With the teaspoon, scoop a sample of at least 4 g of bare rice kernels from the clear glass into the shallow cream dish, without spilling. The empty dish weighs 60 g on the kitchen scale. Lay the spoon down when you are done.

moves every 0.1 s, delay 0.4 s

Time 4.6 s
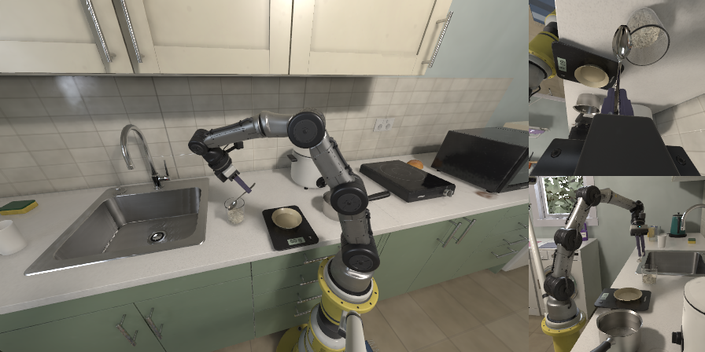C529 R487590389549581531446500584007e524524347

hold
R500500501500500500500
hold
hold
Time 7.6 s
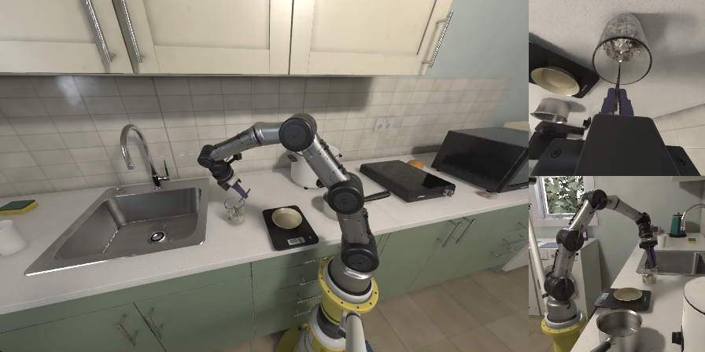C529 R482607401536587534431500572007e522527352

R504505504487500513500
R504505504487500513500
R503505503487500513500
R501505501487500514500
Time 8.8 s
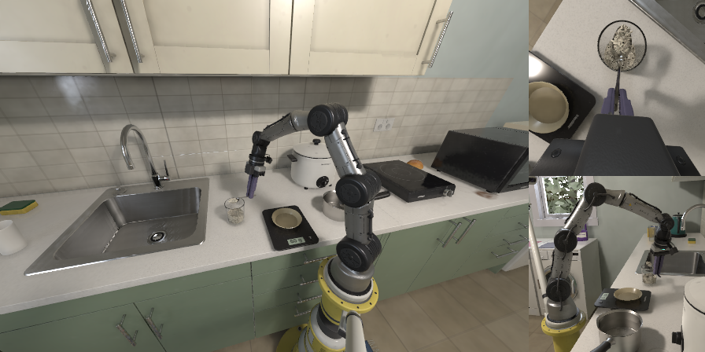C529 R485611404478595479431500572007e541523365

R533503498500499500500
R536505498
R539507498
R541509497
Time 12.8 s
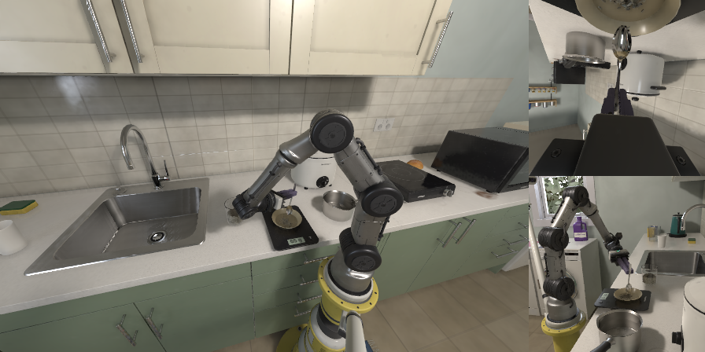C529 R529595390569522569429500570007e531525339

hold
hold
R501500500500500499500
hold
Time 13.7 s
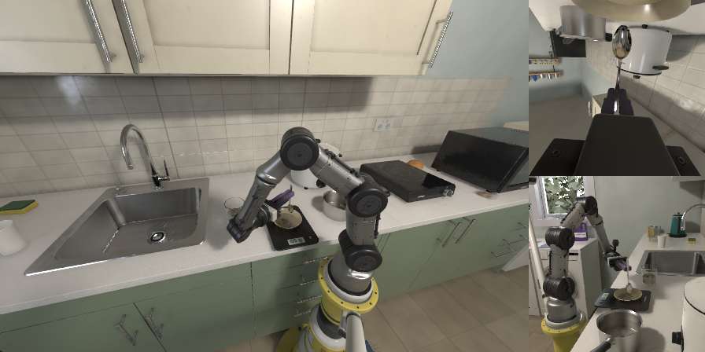C529 R526594388570496571429500570007e518533339

R490503504482510522500
R492507502484510523500
R494511500484510523500
R495514498485511523500
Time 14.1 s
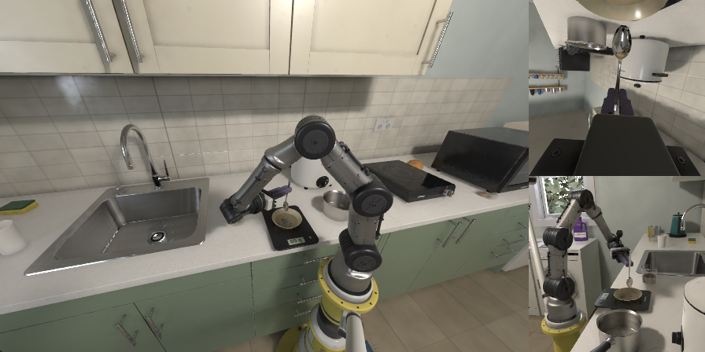C529 R523590389574518565434500575007e527526339

R494517496486511524500
R493519494487511525500
R492520491488512526500
R490522488490512526500
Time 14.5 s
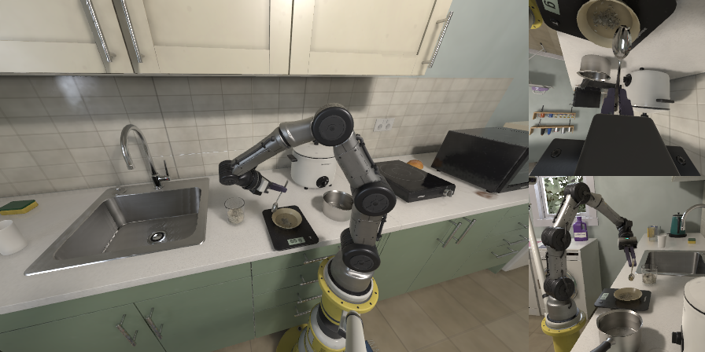C529 R520593390569557544446500584007e536521343

R488524486491513525500
R484526483492513525500
R480526480494514526500
R473526477496516524500
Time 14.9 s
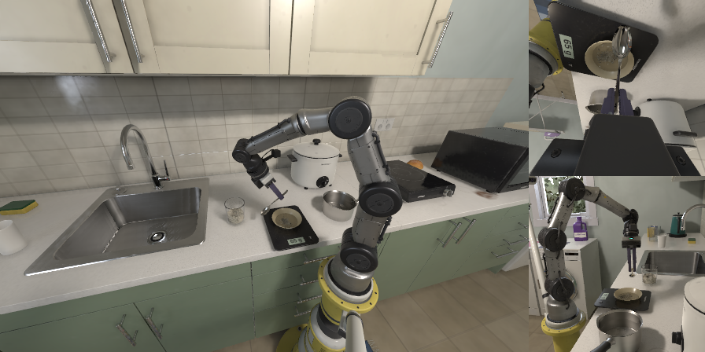C529 R517601387547586519462500592007e546518344

R466525474497518521500
R458523470499519515500
R451521467500520507500
R452521470499517502500
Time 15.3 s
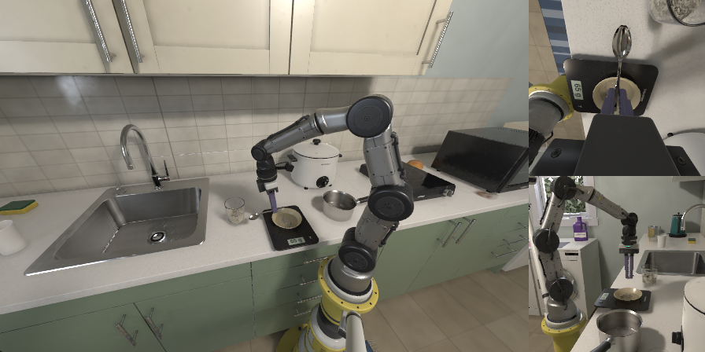C529 R510612380513599503481500598007e554517341

R460523477499511500500
R473521486500505500500
R487516494
R495509498500500501500
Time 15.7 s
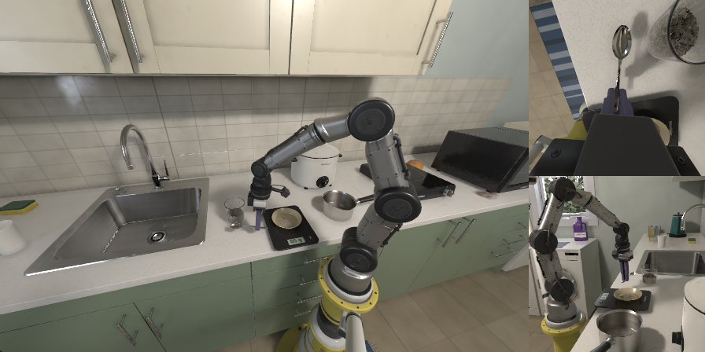C529 R492622368492600502510499599007e551519340

hold
R500501500
hold
hold
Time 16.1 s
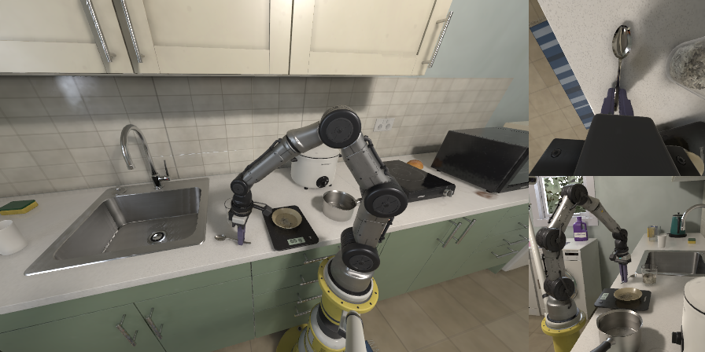C529 R480631361492600502521500598007e538523342

hold
R501501500500500499520
hold
R500500500
hold
R499496500
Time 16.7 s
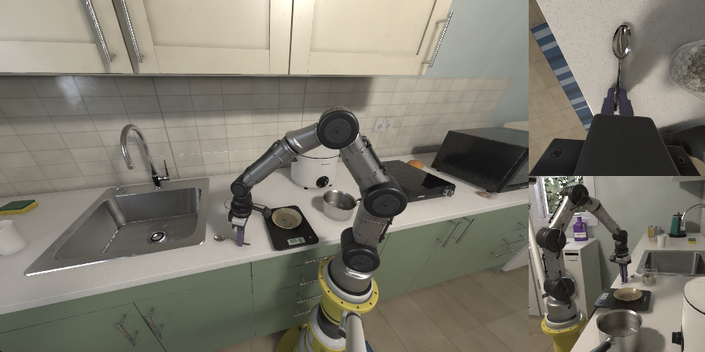C529 R479632361491600502520500598007e538523342

R500490500
R500478500
R500464500
R500454500500500500521
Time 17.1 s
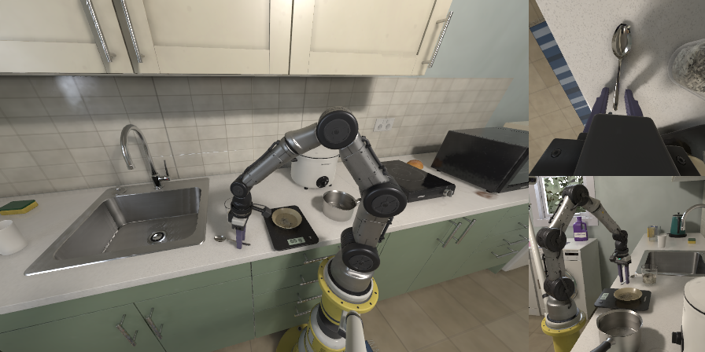C529 R479632361492600502520500598027e538523342

R500450500
R500454500499500500540
R500464500499500500532
R500477500
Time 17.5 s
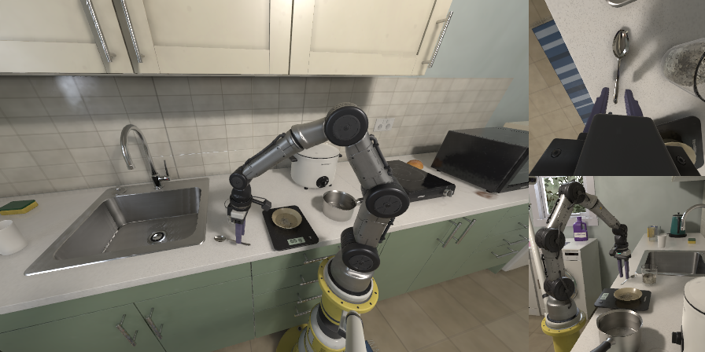C529 R479622361492600502520500598027e542520341

R500490500
hold
hold
hold
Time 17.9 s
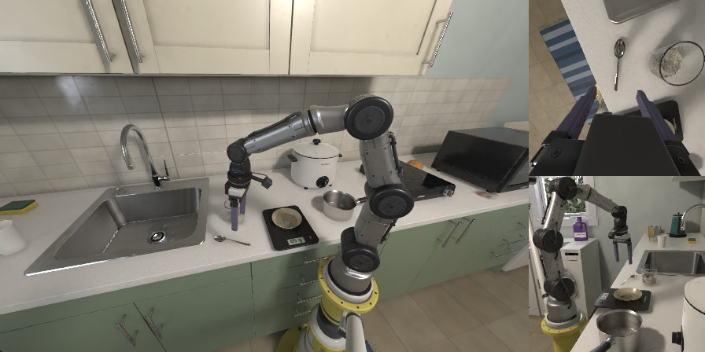C529 R479603361491600501520500598076e550517338

hold
hold
hold
hold
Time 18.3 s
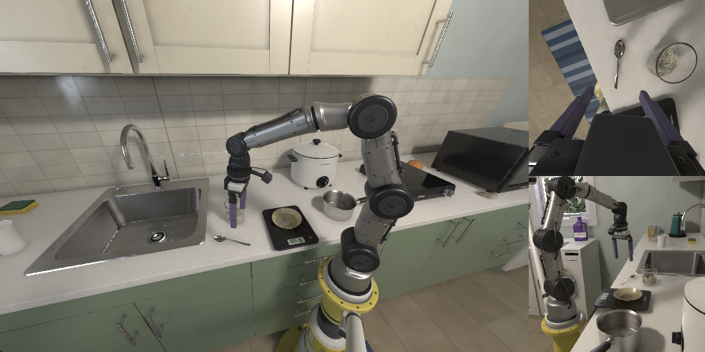C529 R479601361491600501520500598080e551516338

hold
hold
hold
hold
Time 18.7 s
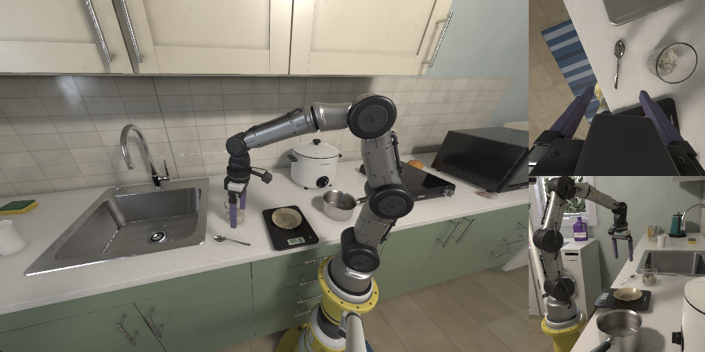C529 R479601361491600501520500598080e550516338

hold
hold
hold
hold
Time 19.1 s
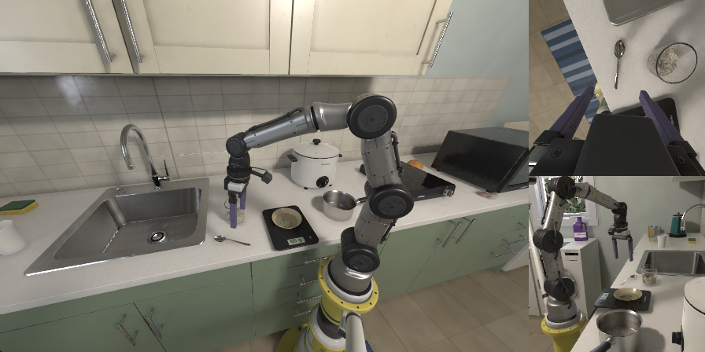C529 R479601361491600501520500598080e550516338

done
